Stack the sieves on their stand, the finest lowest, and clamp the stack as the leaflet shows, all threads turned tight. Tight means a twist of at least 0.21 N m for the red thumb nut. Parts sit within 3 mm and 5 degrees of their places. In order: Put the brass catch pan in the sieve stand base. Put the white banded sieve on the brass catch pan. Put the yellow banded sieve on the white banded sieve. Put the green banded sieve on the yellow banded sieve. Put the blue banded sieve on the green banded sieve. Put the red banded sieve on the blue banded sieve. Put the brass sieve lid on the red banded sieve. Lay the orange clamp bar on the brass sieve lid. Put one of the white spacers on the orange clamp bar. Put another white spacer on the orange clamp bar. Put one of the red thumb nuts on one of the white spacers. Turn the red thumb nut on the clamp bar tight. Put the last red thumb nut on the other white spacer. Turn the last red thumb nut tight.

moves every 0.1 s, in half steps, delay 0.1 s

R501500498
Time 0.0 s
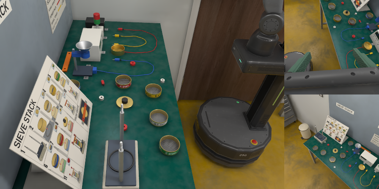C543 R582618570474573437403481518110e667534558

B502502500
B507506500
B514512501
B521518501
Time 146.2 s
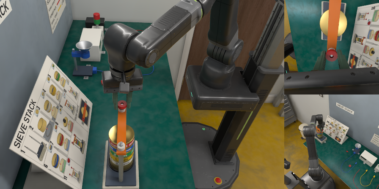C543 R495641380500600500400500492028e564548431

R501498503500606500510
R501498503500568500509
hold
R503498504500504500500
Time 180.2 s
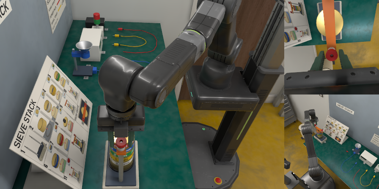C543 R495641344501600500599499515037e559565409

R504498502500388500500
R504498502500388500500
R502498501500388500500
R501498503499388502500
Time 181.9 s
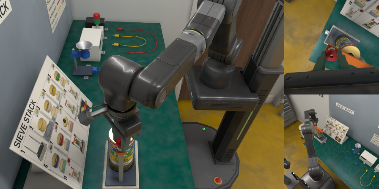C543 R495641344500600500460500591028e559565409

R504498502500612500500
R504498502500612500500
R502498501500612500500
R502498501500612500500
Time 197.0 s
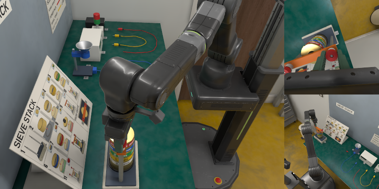C543 R496642344500600500464500407029e559565409

R501498503500606500500
R501498503499608502500
R502498501499608502500
R502498501500600500500
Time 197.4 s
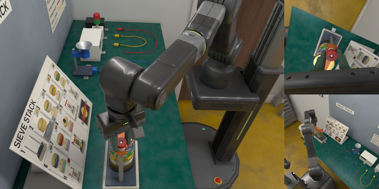C543 R496642344500600501405500468029e559565409

R501498503500564500500
hold
hold
R501498503500502500500
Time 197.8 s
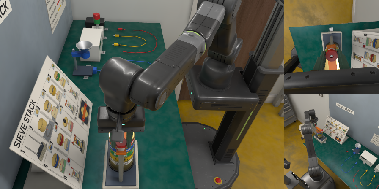C543 R495642344500600501400500496029e559565409

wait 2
R502498501499514502500
R502498501499528502500
R502498501500522500500
hold
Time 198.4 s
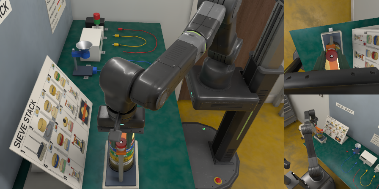C543 R495642344500600500400500506029e559565409

hold
R501498503498502499514
hold
hold
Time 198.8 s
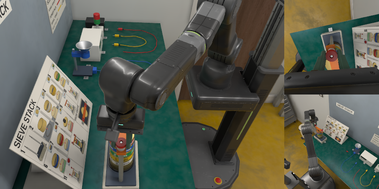C543 R495642343500600500400500509028e559565409

R503498504500500500500
hold
hold
R502496501
hold
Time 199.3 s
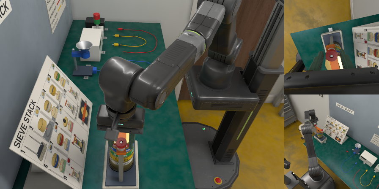C543 R495642344500600500400500509042e559565409

hold
R501482503
R503462504500500500528
R512442512
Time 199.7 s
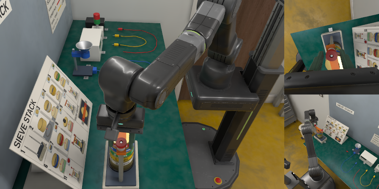C543 R495640344500600500400500509042e559564409

R523434527
R541442549
R554462567
R555476569
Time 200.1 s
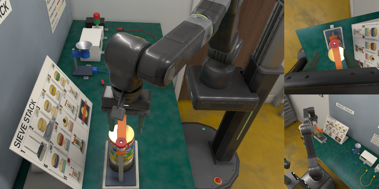C543 R500629349500600500400500509070e564557415

R549482560
R536488544
R525492530
R512496517
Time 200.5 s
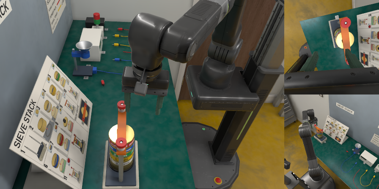C543 R510625361500600500400500509070e573547427

hold
R501498503
hold
hold
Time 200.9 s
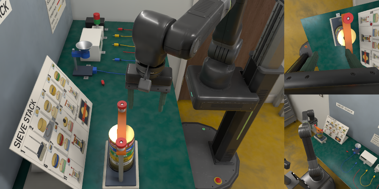C543 R511625363500600500400500509070e574546429

hold
hold
hold
hold
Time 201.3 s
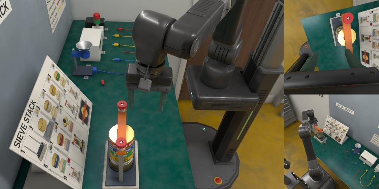C543 R512624363500600500400500509070e574546429

hold
hold
hold
hold
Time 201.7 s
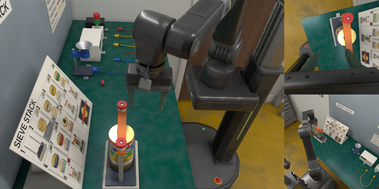C543 R512624363500600500400500509070e574546429

done
